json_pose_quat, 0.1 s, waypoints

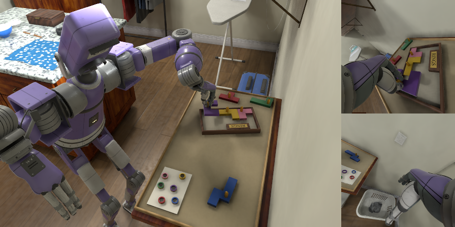R 378 -339 299, 0 0 -100, 100 0 0, 96, tips 15 -12 123, 21 106 124, 4 106 125, -13 107 122. L 392 363 104, 0 0 -100, -20 -98 0, 4, tips 15 -36 124, 24 -54 126, 6 -56 125, -10 -43 56. Base. Camera 818 -436 854, -47 58 -67, 81 59 -5
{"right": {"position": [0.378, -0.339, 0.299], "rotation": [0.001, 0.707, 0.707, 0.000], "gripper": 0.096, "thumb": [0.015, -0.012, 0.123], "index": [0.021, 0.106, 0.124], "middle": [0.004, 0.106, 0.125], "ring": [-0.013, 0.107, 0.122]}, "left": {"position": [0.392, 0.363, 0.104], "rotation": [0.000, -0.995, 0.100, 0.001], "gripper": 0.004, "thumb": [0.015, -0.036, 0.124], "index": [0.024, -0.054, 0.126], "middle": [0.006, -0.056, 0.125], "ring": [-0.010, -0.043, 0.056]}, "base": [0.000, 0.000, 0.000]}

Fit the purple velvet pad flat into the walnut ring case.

{"right": {"position": [0.378, -0.339, 0.298]}, "left": {"position": [0.396, 0.352, 0.078], "rotation": [0.000, -0.999, 0.052, 0.003], "gripper": 0.000, "thumb": [0.016, -0.045, 0.121], "index": [0.023, -0.050, 0.124], "middle": [0.005, -0.051, 0.123], "ring": [-0.010, -0.042, 0.057]}, "base": [0.000, -0.001, 0.000]}
